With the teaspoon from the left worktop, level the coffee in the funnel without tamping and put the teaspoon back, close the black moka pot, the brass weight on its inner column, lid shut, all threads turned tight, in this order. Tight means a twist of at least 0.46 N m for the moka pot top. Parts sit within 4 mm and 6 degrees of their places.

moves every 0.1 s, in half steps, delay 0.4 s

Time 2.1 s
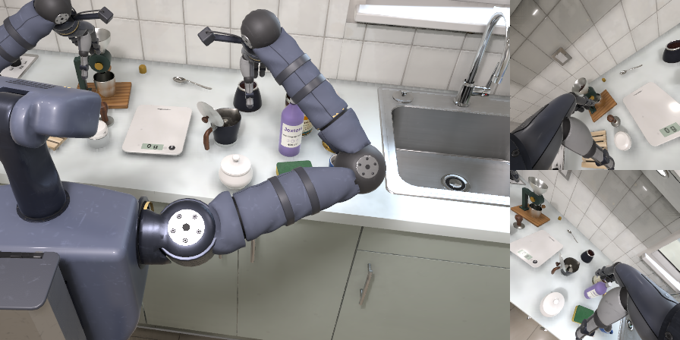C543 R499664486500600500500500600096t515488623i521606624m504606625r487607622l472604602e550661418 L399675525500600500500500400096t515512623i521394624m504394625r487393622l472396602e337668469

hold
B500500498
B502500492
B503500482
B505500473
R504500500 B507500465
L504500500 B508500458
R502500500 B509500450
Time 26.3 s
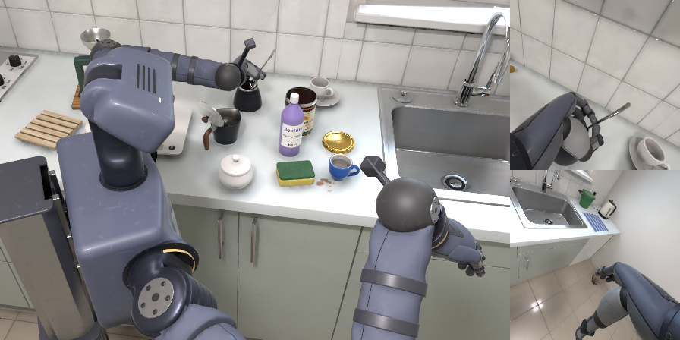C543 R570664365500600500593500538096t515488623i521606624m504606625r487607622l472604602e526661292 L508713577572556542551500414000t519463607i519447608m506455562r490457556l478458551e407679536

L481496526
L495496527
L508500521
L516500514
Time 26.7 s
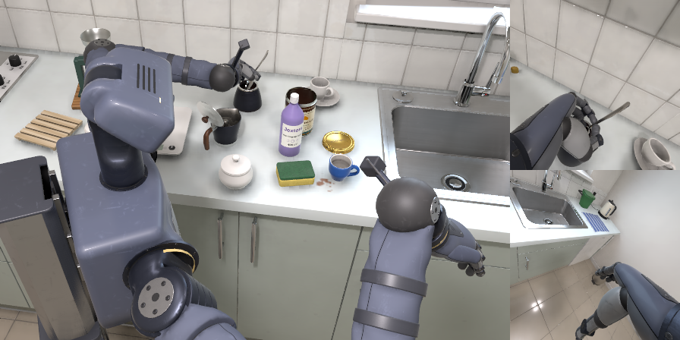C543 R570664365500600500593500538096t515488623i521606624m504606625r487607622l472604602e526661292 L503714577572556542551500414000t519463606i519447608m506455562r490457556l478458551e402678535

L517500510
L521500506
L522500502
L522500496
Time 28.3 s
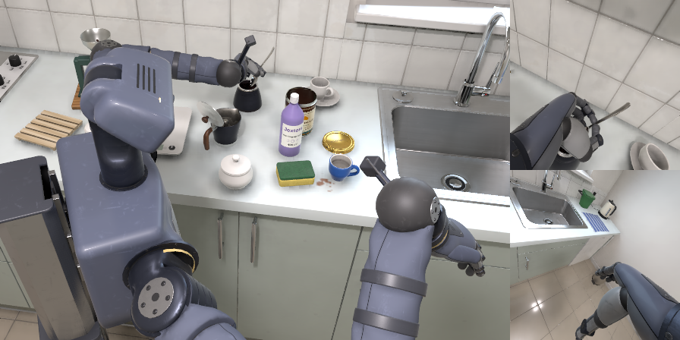C543 R570664365500600500593500538096t515488623i521606624m504606625r487607622l472604602e526661292 L508714582572556542551500414000t519463606i519447608m506455562r490457556l478458551e408680537

L498492498
L494484499500500502500
L484476500498502504500
L472470501495508509500
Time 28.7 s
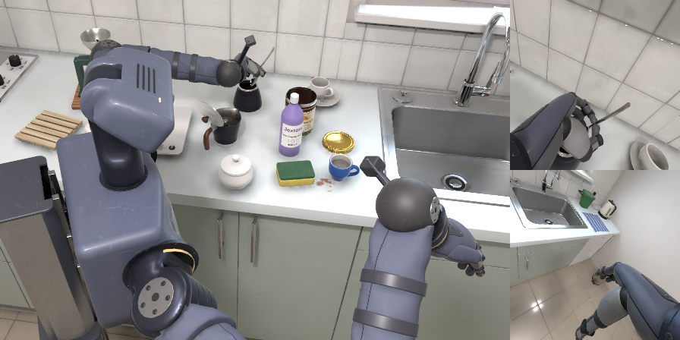C543 R570664365500600500593500538096t515488623i521606624m504606625r487607622l472604602e526661292 L508714582572556542551500414000t519463606i519447608m506455562r490457556l478458551e408680537

L449470509490514519500
L427476518487520529500
L410484525484526536500
L401490530484532542500
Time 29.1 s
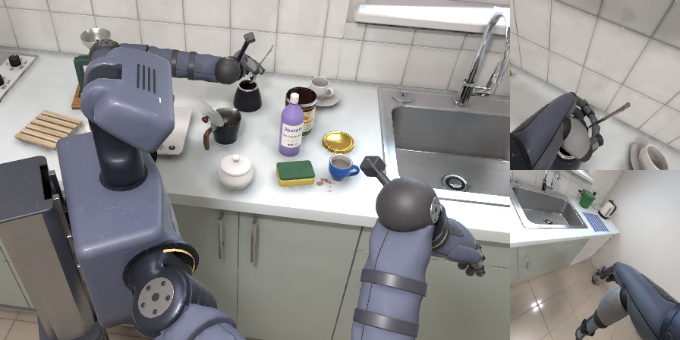C543 R570664365500600500593500538096t515488623i521606624m504606625r487607622l472604602e526661292 L506710582571558540550500413000t519463606i519447608m506455562r490457556l478458551e404678536

L399492531487534546500
L399496531489532547500
L402502528491532547500
L406512526493530547500e480494486
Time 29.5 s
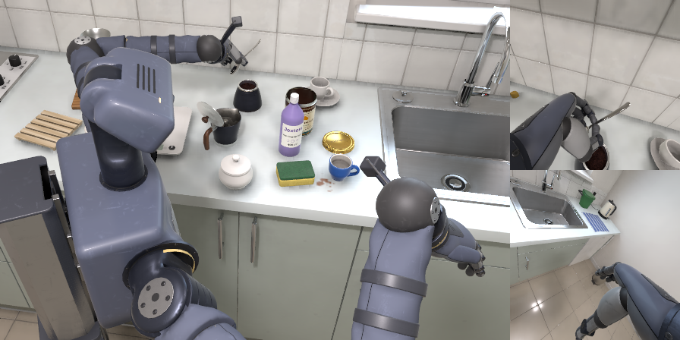C543 R570664365500600500593500538096t515488623i521606624m504606625r487607622l472604602e526661292 L489706586561576523535500406000t519463606i519447608m506455562r490457556l478458551e389673529

L416530523496528543500
L426550522498524538500
L434570519501522534500
L439582516503520530500
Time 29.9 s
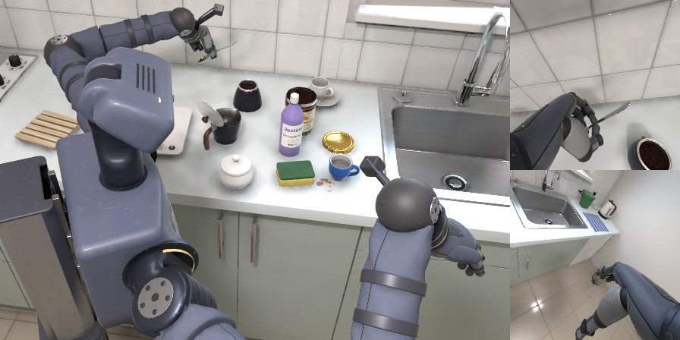C543 R570664365500600500593500538096t515488623i521606624m504606625r487607622l472604602e526661292 L467707591535594505512500401000t519463606i519447608m506455562r490457556l478458551e382670524

L443586514503518526500
L451582513502514524500
L461570510504512520500
L474558505503508514500
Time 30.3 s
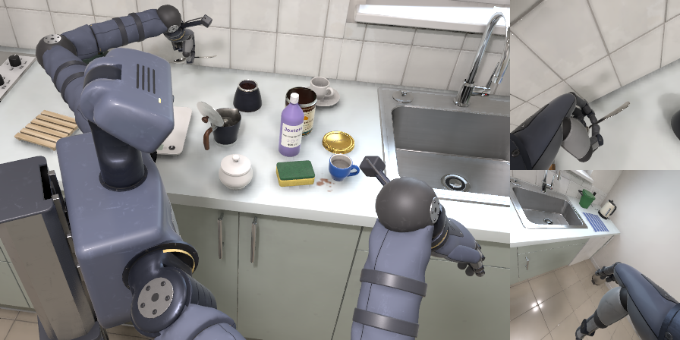C543 R570664365500600500593500538096t515488623i521606624m504606625r487607622l472604602e526661292 L450719596509600500494500400000t519463606i519447608m506455562r490457556l478458551e379668522

L486544501501504506500
L496530500500502502500
L500520500
L500512500
